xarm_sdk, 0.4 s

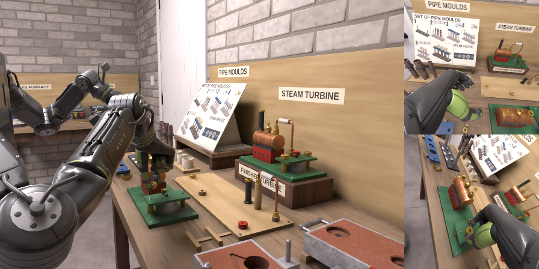R 423 -126 945, 1 1 -100, 71 70 1, 7, tips 15 31 125, 15 61 125, 7 45 63, -10 42 56, -22 42 51. L 457 189 1058, 23 -60 -77, -93 -36 0, 62, tips 15 -8 124, 21 -85 125, 4 -86 126, -13 -86 122, -28 -88 109. Camera 252 -819 1196, 40 90 -18, 91 -41 -1
right.set_servo_cartesian([422.7, -125.8, 945.0, 179.3, 0.1, 134.8])
right.set_gripper_position(64)
right.move_thumb(15.3, 30.8, 124.6)
right.move_index(15.4, 61.4, 125.3)
right.move_middle(6.6, 44.7, 63.4)
right.move_ring(-10.3, 41.8, 55.9)
right.move_little(-21.9, 41.7, 50.9)
left.set_servo_cartesian([457.2, 188.8, 1057.9, 179.8, -40.0, -69.0])
left.set_gripper_position(550)
left.move_thumb(14.8, -8.0, 124.5)
left.move_index(21.2, -84.5, 124.9)
left.move_middle(4.4, -85.6, 125.7)
left.move_ring(-12.6, -85.6, 122.0)
left.move_little(-27.6, -87.9, 109.3)

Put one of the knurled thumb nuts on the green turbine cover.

right.set_servo_cartesian([414.6, -121.5, 928.3, 179.7, -0.3, 135.9])
right.set_gripper_position(0)
right.move_thumb(16.3, 41.2, 121.8)
right.move_index(16.4, 52.3, 122.5)
right.move_middle(6.5, 44.8, 63.3)
right.move_ring(-10.1, 41.7, 56.4)
right.move_little(-21.4, 41.3, 51.4)
left.set_servo_cartesian([457.4, 188.6, 1057.9, 179.8, -40.0, -69.0])
left.move_thumb(14.9, -7.7, 124.5)
left.move_index(21.2, -84.7, 124.9)
left.move_middle(4.5, -86.4, 125.8)
left.move_ring(-12.5, -86.5, 121.9)
left.move_little(-27.5, -87.3, 109.4)
